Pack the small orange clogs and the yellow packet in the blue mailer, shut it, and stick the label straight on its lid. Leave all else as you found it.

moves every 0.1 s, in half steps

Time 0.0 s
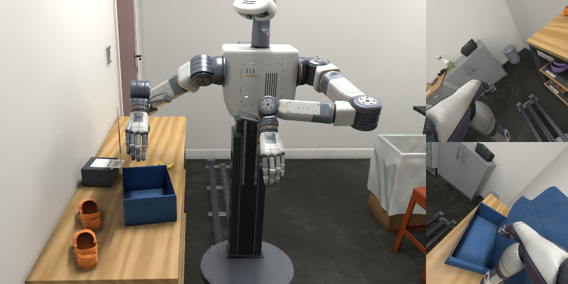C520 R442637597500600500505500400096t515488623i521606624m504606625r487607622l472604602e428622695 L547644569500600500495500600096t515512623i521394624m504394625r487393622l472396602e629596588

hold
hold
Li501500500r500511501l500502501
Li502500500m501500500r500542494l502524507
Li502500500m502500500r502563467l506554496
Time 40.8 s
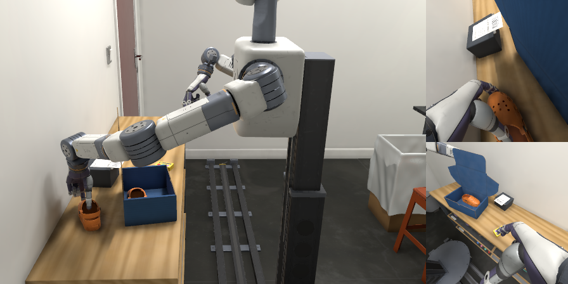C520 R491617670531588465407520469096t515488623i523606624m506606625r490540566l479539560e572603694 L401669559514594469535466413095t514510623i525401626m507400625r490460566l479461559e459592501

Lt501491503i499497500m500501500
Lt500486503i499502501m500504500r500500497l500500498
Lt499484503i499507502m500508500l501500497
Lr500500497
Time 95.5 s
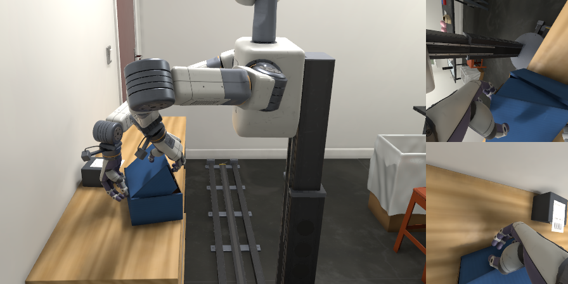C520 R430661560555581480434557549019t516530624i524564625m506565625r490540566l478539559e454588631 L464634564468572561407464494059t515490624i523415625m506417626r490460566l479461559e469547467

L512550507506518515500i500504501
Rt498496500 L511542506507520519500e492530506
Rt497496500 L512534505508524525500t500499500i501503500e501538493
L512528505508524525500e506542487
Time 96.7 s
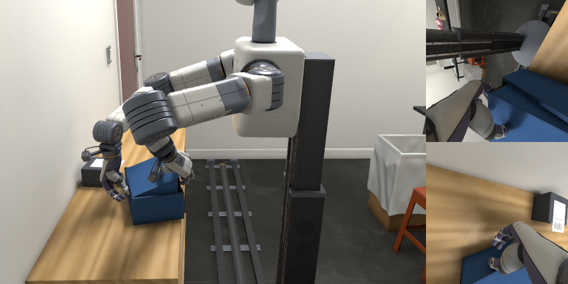C520 R430661560556581480434557549023t514526625i524564625m506565625r490540566l478539559e454588631 L471648568466566567407464488057t513491624i524419625m506418625r490460566l479461559e469564466

L512546505496494486500t502498500i500497500m500499500r500500501l500501500
Rt501502500 L507542504496496489500t503499500i500497500r500500501l500500501
Rt501502500 L504526501
L502508501t503498501
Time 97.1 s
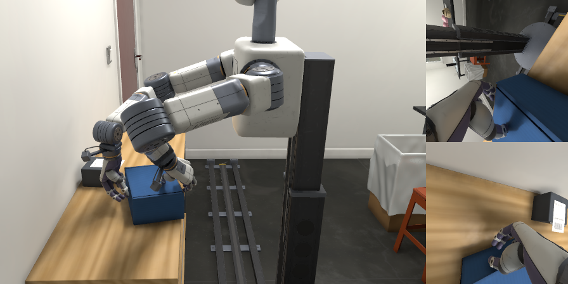C520 R430661560556581480434557549021t515528625i524564625m506565625r490540566l478539559e454588631 L472655569468569565406470487060t513491624i524417625m506416625r490460566l479461560e468569468

R493498499499502502500 L500488503502502504500t504498501
R486498499497504503500 L498474506504504508500t504497501
R483496499496504505500 L496466507504506508500
R484496500497504503500 L495466506505506507500t499500500
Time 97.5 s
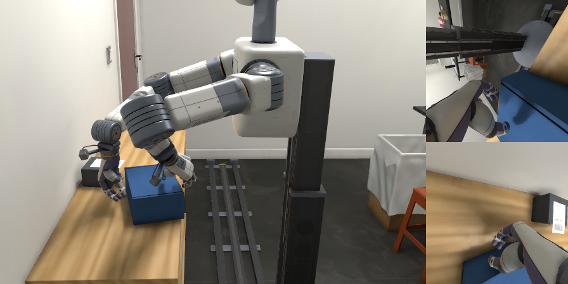C520 R427661559553582478434557550021t515528625i524564625m506565625r490540566l478539559e454588631 L472650570467566567407465489057t517489625i523417625m506416625r490460566l479461560e468567468

R490496500 L496476505503504505500
L499490502
hold
hold
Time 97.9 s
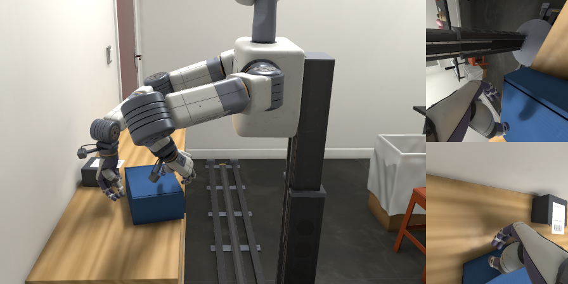C520 R426660559553582477435557550021t515528625i524564625m506565625r490540566l478539559e453587631 L471648570467565569407464489058t516489625i523417625m506416625r490460566l479461560e468565467

R499494507496492499500t500495500i500506501m500505500 L502502501500502500500
R500484516493482496500 L506502502
R500476526489472494500t500496499i500504500 L507502504501504498500
R501474530488466493500 L508502506503504500500
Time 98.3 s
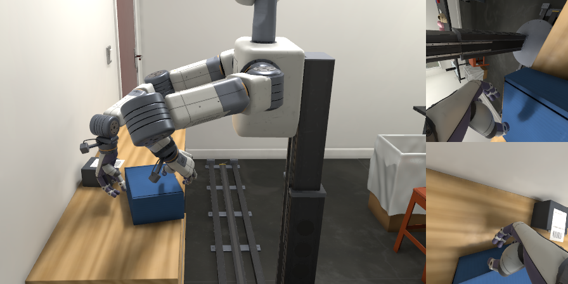C520 R426657563558579481430561538030t515524624i524569626m506570625r490540566l478539559e453586635 L472648571469565570407464491058t516489625i523417625m506416625r490460566l479461560e468566467

R502474533487462494500 L506504505502504501500
R503472531488462495500 L507504504500504500500
R503474531488462498500e499482538 L507502504500504500500
R501474530490462500500 L506502505500504500500
